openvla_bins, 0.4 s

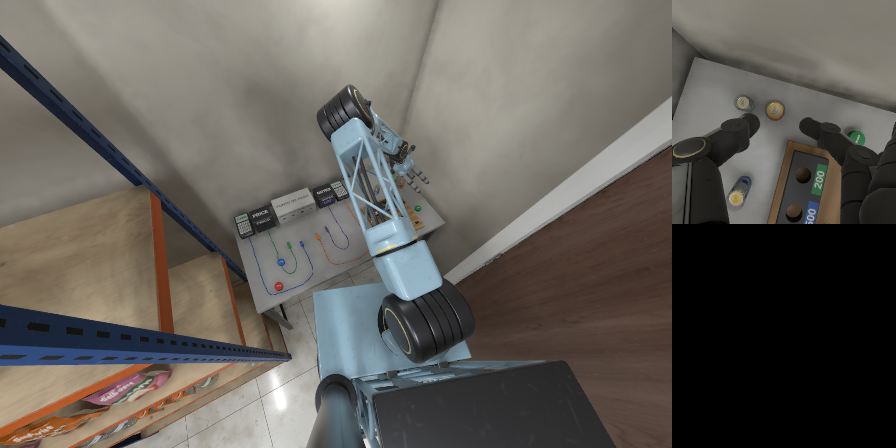R 372 -271 1216, 41 21 89, 62 65 -44, 46, tips 0 -41 176, 30 124 158, 0 29 177, -30 124 158. Base. Camera 1827, 0 -52 -85

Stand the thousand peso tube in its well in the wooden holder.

133 122 142 129 134 135 79 128 132 128 128 128 128 128 128 128 128 128 128 128 128 128
